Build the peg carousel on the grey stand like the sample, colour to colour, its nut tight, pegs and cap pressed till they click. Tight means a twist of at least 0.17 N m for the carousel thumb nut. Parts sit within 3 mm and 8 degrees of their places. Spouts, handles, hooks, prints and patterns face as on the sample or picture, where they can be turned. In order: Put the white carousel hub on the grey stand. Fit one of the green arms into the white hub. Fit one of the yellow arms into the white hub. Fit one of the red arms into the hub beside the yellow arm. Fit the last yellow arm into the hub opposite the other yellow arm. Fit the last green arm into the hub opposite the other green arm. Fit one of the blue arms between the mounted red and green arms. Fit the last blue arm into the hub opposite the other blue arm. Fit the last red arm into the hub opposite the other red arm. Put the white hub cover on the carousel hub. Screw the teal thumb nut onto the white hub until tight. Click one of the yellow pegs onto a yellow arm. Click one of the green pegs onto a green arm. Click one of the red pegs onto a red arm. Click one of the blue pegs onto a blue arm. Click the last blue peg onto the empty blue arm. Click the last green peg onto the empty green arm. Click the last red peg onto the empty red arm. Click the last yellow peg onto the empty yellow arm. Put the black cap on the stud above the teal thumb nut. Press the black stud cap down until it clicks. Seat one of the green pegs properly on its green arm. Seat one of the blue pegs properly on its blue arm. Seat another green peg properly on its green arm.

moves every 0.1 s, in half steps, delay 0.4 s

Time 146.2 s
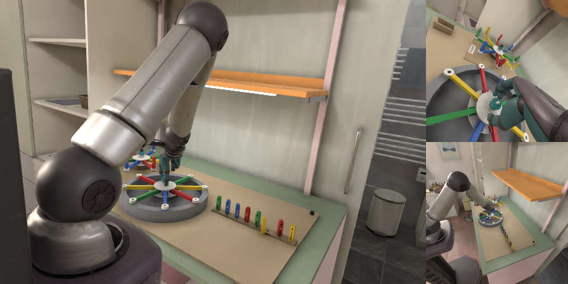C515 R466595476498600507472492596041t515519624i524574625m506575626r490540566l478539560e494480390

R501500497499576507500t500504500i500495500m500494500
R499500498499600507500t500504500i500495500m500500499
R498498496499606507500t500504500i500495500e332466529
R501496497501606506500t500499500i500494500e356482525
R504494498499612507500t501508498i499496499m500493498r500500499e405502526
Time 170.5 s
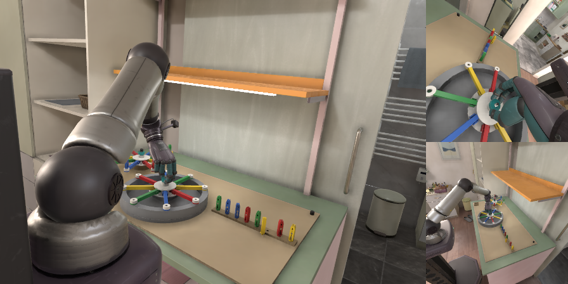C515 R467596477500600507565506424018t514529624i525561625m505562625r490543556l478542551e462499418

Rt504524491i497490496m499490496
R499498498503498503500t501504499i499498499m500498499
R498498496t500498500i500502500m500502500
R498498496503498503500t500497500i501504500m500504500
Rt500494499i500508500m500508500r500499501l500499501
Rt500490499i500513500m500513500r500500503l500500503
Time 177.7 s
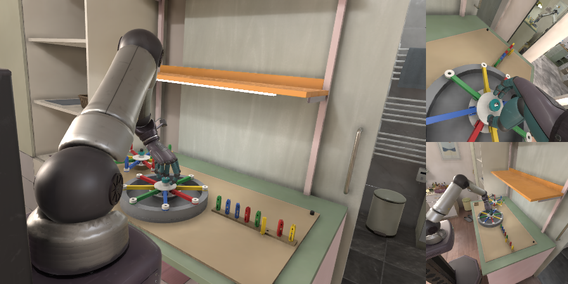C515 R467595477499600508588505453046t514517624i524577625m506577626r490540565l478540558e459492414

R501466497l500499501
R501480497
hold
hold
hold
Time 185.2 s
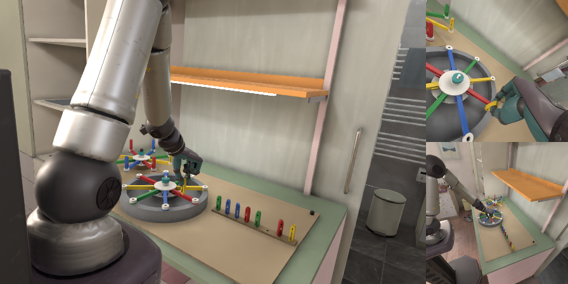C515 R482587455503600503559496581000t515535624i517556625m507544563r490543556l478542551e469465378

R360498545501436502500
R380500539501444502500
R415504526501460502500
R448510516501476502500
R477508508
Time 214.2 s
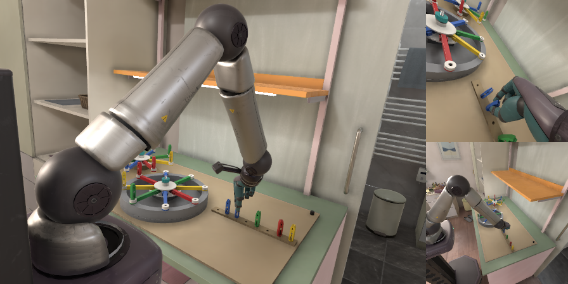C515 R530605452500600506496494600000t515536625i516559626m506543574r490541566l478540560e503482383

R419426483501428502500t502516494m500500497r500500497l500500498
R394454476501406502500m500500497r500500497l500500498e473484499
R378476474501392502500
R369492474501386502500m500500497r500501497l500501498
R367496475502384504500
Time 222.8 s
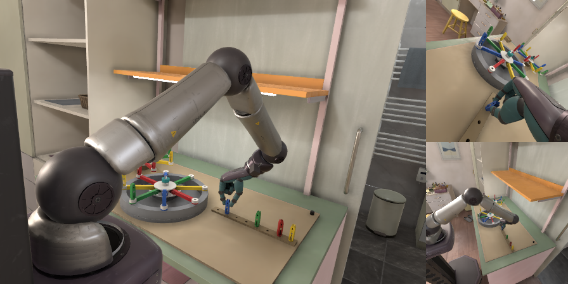C515 R522604458495600502409494540000t515536624i517558625m506544570r490541563l479539556e508499396

R404430581501544502500e428444505
R387458597501552502500m500500497r500501498l500501498
R380480604501556502500
R377494608501558502500
R375496609501558502500m500501499r500501499l500501499
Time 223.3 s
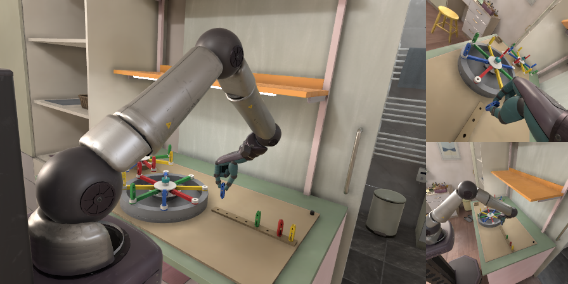C515 R515590464495600503414495550000t515535624i516558625m507544566r490541559l479540553e502491394

R372498608503558501500
R375496609502558499500e401498543
R375498609502558499500e386508549
R381498604502556499500e375516550
R392500593504550498500e376524545
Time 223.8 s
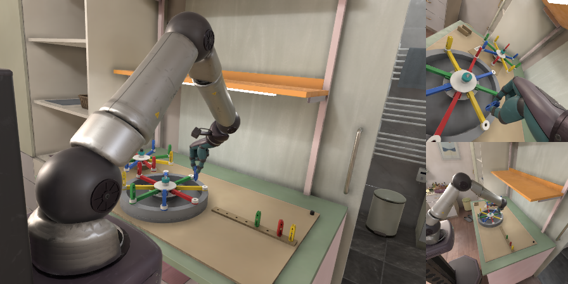C515 R490587486496600504440494580001t515535624i516558625m507544563r490542557l478542551e487484398

R416502573504540498500
R445508548504526498500
R472510525502514499500
R489508509
hold
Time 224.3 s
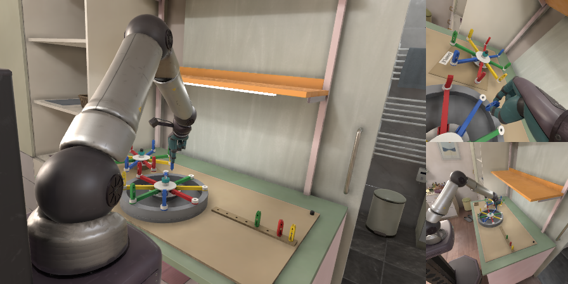C515 R466587508498600506476493597001t515535624i516558625m507545563r490542556l478542551e464485407

R499500498
hold
hold
hold
hold
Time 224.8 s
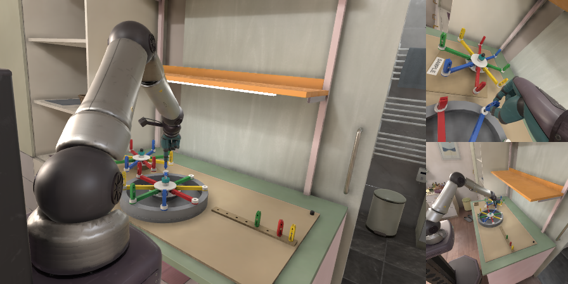C515 R460589513499600507484493598001t515535624i516558625m507545563r490542556l478542551e455489411

hold
hold
R503498497
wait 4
R502500495501504502500
R504504494
R504506494501504502500
R503508497
R501512497
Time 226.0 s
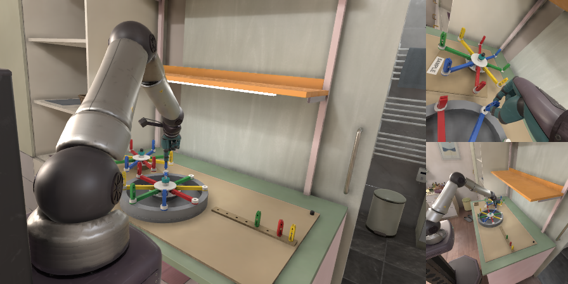C515 R461589513499600507484493598001t515535624i516558625m507545563r490542556l478542551e455489411

R500516496
R502518495
R502520495
R502524495
R502526495
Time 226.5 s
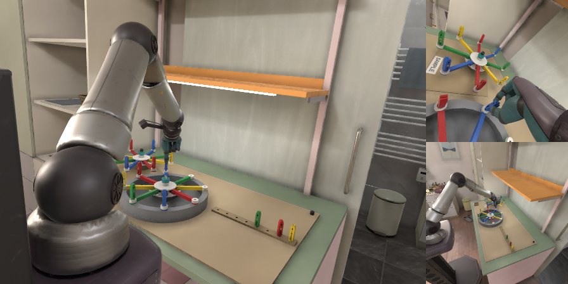C515 R461591513498600507486492599001t515535624i516558625m507545563r490542556l478542551e456489411

R501528493
R501528493
hold
hold
hold
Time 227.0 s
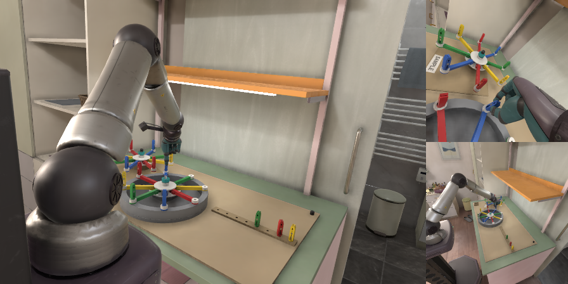C515 R461592513498600508486491599000t515536624i516558625m507545563r490542556l478542551e457490412

R499528492
R499530492
hold
R501526493
hold
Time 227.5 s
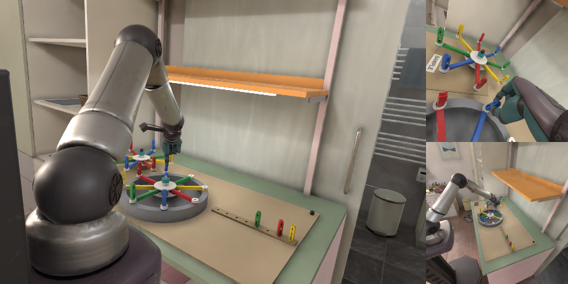C515 R462593513498600509486491599000t514537623i516558625m507545563r490542556l478542551e458490412

hold
Rt501508498i501491497
R504520494t499500500i500499500
R503500492t500498500i500502500
R504470494t500495500i500503500
R510426487500502500500t501490500i500508499m500500502r500499502l500499501
R521402478500506500500i499508499m500499505r500499504l501498505
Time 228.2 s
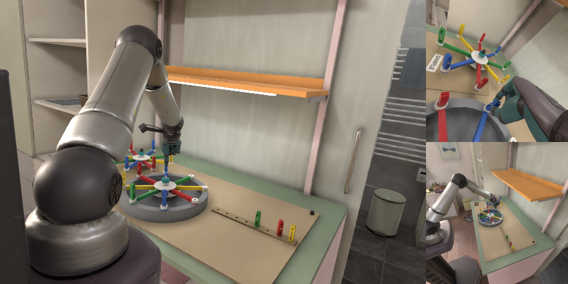C515 R461593512498600509486491599000t515536624i516559625m507545563r490542556l478542551e458491412

R546416456500512500500t500494501m500499504l500499503e484446453
R574444435500520500500i500502500m500499507r500499507l501498506
R602472412498526501500m500500506r500499505
R620488400498530501500r500499505
R628496392498532501500l500500502
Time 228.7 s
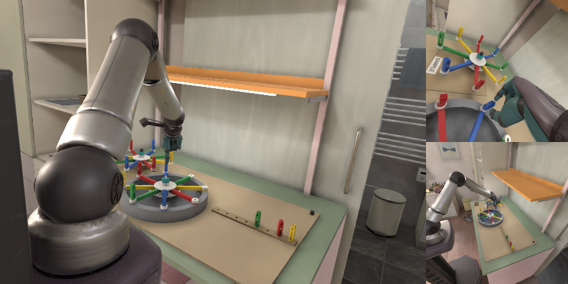C515 R462586511498600508487492599013t515528624i515567625m507544565r490541558l478541552e456486409

R629500390499532498500m499500502
R628500388499532498500e544466446
R628500388497532499500e540472448
R628500388498534501500e539476450
R631502389498534501500
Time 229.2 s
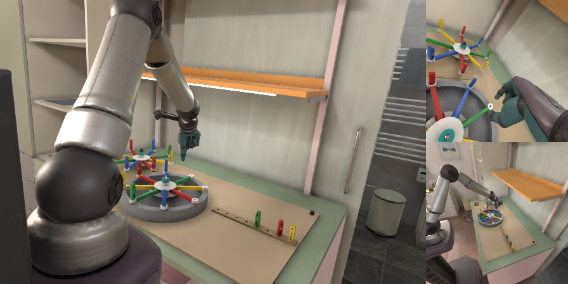C515 R482579495499600507505493600016t515526625i515569625m507544573r490540566l479539559e461475397

R631508389498534501500
R627518391497532499500
R618534399497530499500e573502462
R604550409500526500500e585512465
R592558421500524500500e593522468
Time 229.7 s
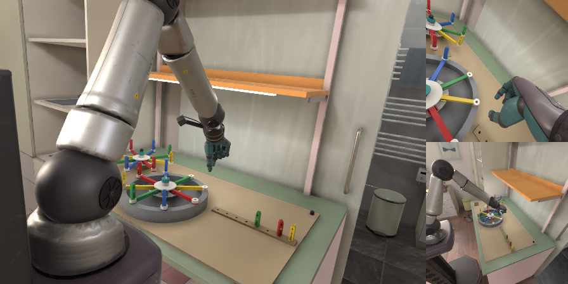C515 R509579472501600507528493596016t515526625i516569625m506543574r490540566l479539559e471469386

R575558432498520501500e567524488
R562552443498516501500e532524519
R554548453499514498500e505524541
R545538463499512498500e498522545
R534530472e502518534
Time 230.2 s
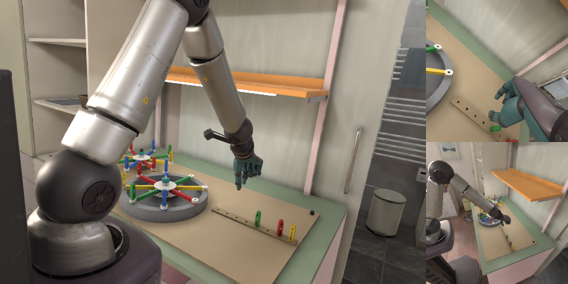C515 R533586452502600506548494588016t515526625i516569625m506543574r490540566l479539559e486470378

R522516480500506500500e502512521
R510508489e500506511
Re500504504
R499500498
hold
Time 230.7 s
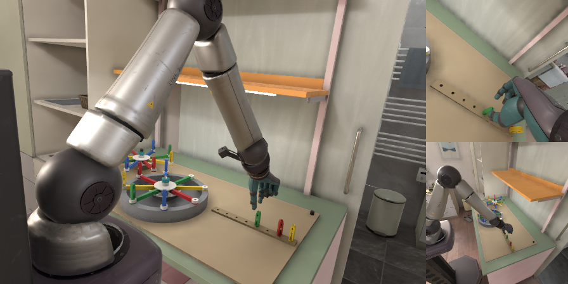C515 R544596443502600504556495582016t515526625i516569625m506543574r490540566l479539559e490474383

hold
hold
hold
hold
R497500499
hold
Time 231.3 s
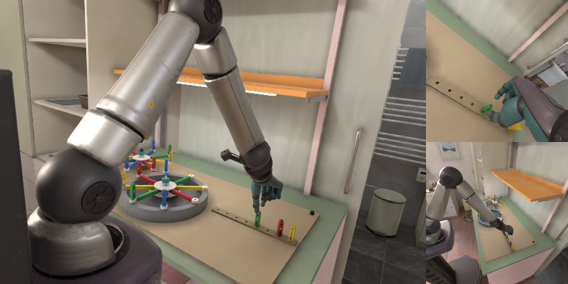C515 R545597441502600504558495582016t515526625i516569625m506543574r490540566l479539559e490475384

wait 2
R499514498t500506500i499496500
R499528498499498498500
R497538499t500506500
R499534498t500505500i500496500
R498524496502500499500t500505500i500496500
R498514496t500505500i500496500
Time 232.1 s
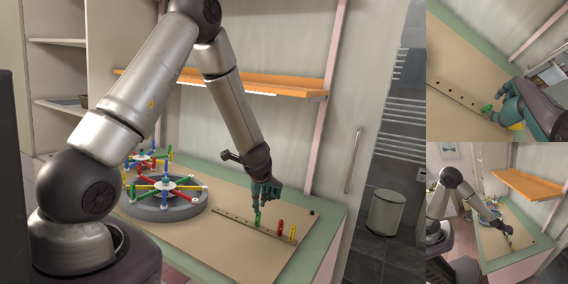C515 R545598442502600504558495582015t515527625i515569625m506543574r490540566l479539559e490475385

Rt500505500i500495500
R499502498t500505500i500495500
Rt500505500i501495500
Rt501505498i501496499
Rt502511495i502490496m500500497r500500498l500500498
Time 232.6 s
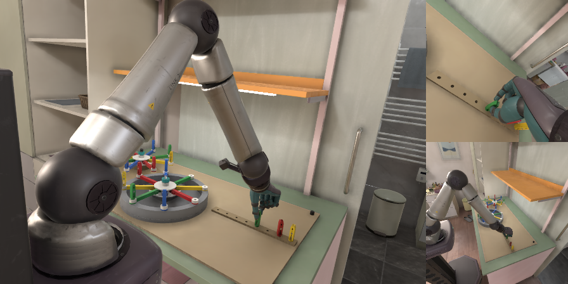C515 R545604441503600505557495582003t515535625i515563625m506543574r490540566l479539559e489480392

Rt502517493i502484494r500500497l501500497
R500494500t502517493i503484494
R499482498m500500497r500500497l501501497e506488480
R493462505500496500500r500500497
R483438516500488500500m500500497l500500498
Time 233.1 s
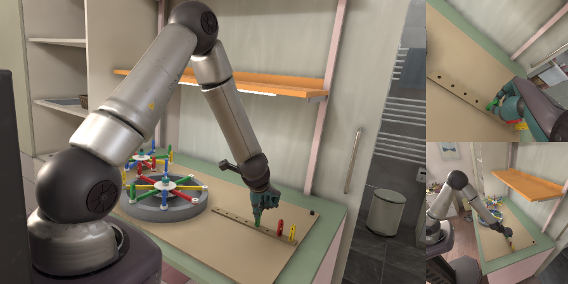C515 R545605441503600505557494582000t515538625i516560626m506544574r490540566l478539559e489480392

R469424533500476500500i501484494m501500497r500500497l500500498e514460422
R448428557501458502500e506470443
R431442578503444501500m500500497r500501497l500501498e493486483
R410466598501428502500e486506523
R396482613501418502500m500500497l500501498e487522549
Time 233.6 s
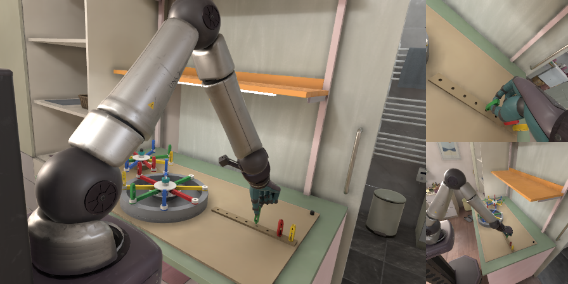C515 R544600443503600505555495583000t515539624i518560625m506544569r490540561l479540555e490477387

R389494620499412503500r499501498
R386498624501410502500
R386498624501410502500m500501498r499501499l500501499
R386498624501410502500
R386498624502412504500t503516494r500502499e494582592
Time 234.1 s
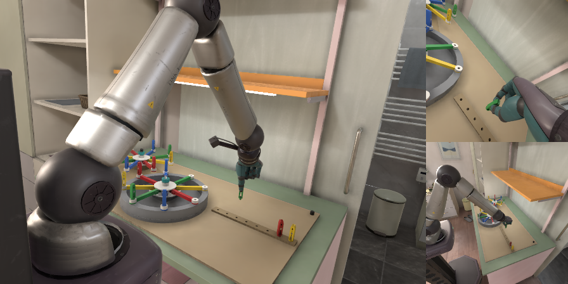C515 R530589459500600506518494598000t515539624i516559625m506544565r491541558l479541552e489474384

R388500623499412503500
R395500615499418503500
R407498601501428502500
R433496572501448502500
R458496544501468502500
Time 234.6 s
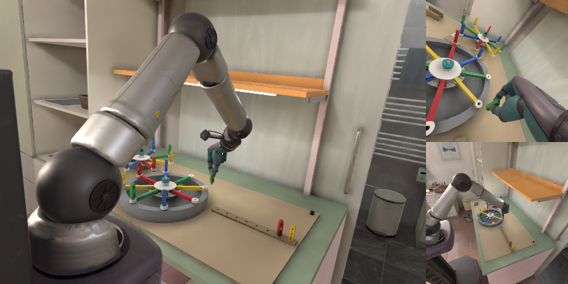C515 R506589486495600504455494589000t515539624i516559625m507545562r490542556l478542551e488486399

R480496520501484502500
hold
hold
hold
hold
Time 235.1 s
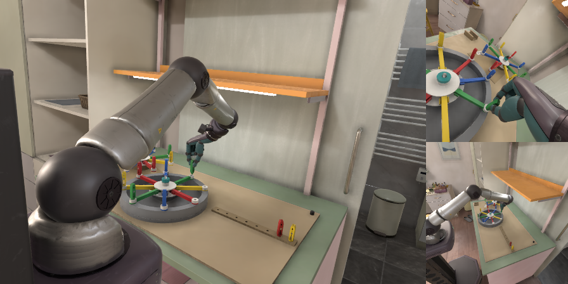C515 R488589505493600500419494559000t516539624i516559625m507545562r490543556l478542550e486506416

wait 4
R503496497
hold
hold
R506502493504502500500
R508506492510504502500
R508508492
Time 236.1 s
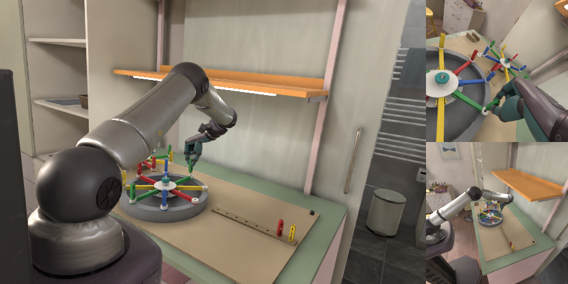C515 R487589506492600500418493557000t516539624i516559625m507545562r490543556l478542550e486508416

R506508493
R501510497503500501500
R499516498
R501518497
R503520497
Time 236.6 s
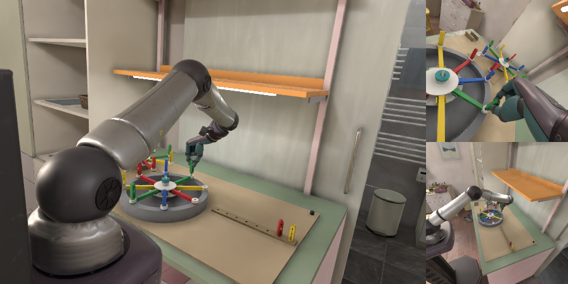C515 R488590506491600504419490558000t516539624i516559625m507545562r490543556l478542550e487506415

R505526496
R505532496
R504534494
R504534494
hold
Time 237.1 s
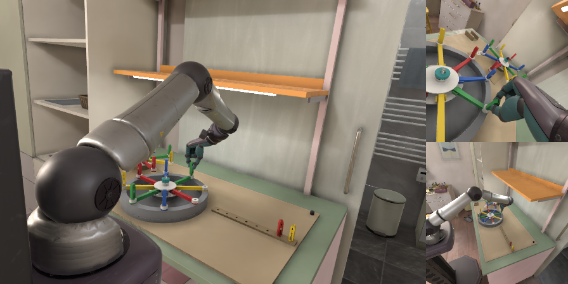C515 R488592506491599506419489558000t516539624i516560625m507545562r490543556l478542550e488507415

hold
hold
R503518492
R502512488
hold
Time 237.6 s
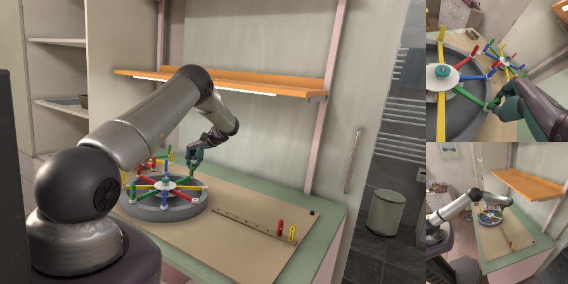C515 R489594506490599506419489558000t516541623i516561625m507545562r490543556l478542550e489509416

R502512490
hold
hold
R501512493t501507498i502491498
R501506493t501500500i500499500
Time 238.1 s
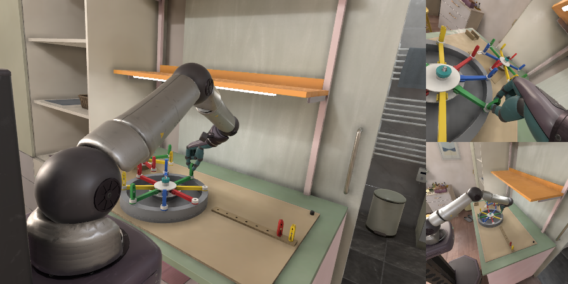C515 R488594505491599506419489558000t515541623i516561625m507545562r490543556l478542550e489508415

R501488493t500498500i500502500
R503462492t500496500i499504499
R508428488499506498500t500487500i500507499m500500502r500499502l500499501
R517404479499514498500t500487501i500508500m500497504r500496503l501498505e485434470
R538416457500536500500i500505500m500499509r500499505l500498504e484410448
R559440435500558500500i500499500m500499509r500499504l501498506
R584470411500582500500r500502505
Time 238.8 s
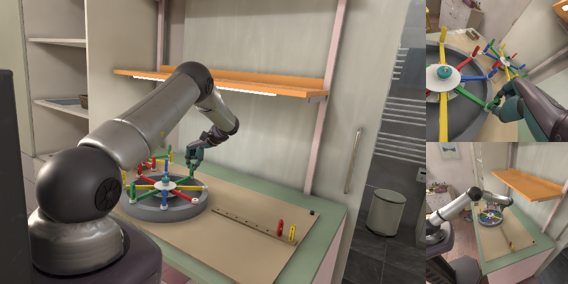C515 R489592505491599505419490558001t515539623i515564626m507545562r490543556l478542550e489507415

R600486394497596499500t500499500m499500503r500499505l501499504
R609496383497604499500m499500502r500499504
R611500380497608499500
R610500381497608499500r500500501
R611500380496610500500e457450447
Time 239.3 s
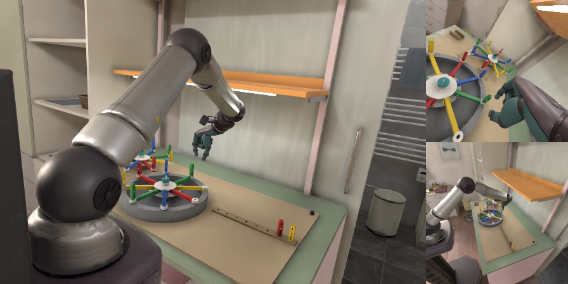C515 R497578496493599507438490578015t515526624i515569625m507543572r490541562l479539557e486488403

R610500381496608500500m500501500e448464466
R610504382496608500500e438478492
R610516382496608500500e432496525
R611530384497610499500e420522567
R609556385497610499500
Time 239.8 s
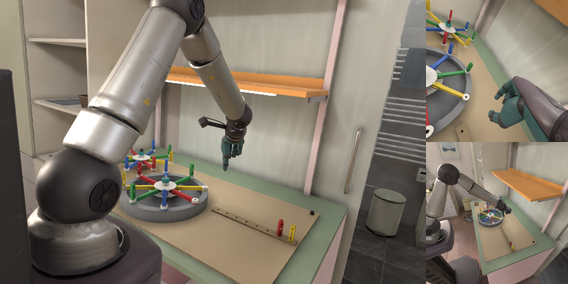C515 R520577473499600508510492599015t515526624i515569625m506543574r490540566l479539559e481472386

R609574390497606499500
R600582400497598499500
R587578414497584499500
R561558439497560499500
R538536462497536499500
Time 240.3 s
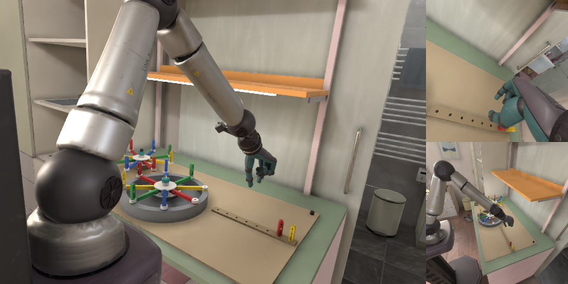C515 R543582448503600505578495563016t515526624i515569625m506544574r490540566l479539559e468472391

R518516481
R508508492499506498500
hold
hold
hold
